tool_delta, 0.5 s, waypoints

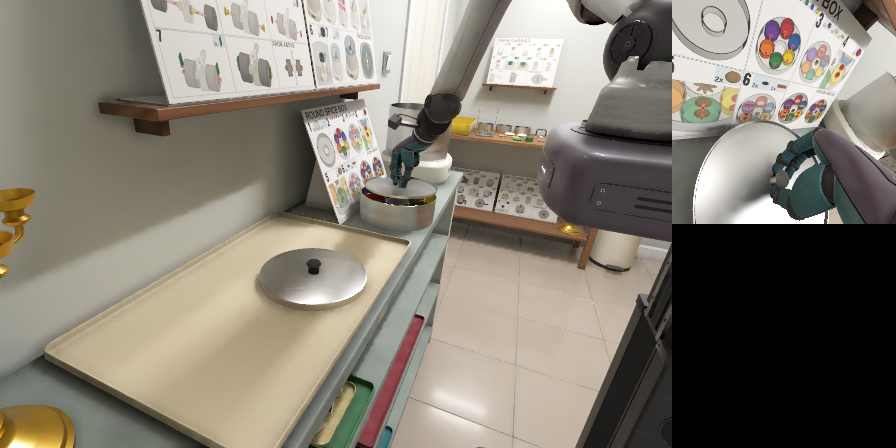R 187 293 976, 0 100 -1, -34 1 94, 11, tips 15 33 124, 25 59 125, 6 60 125, -10 43 56, -22 42 51. Base. Camera 400, 2 40 92, 100 -4 0

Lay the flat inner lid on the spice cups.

R497512532499499500489t502520493i498490496m499491496r500500500l500500500 B500499500
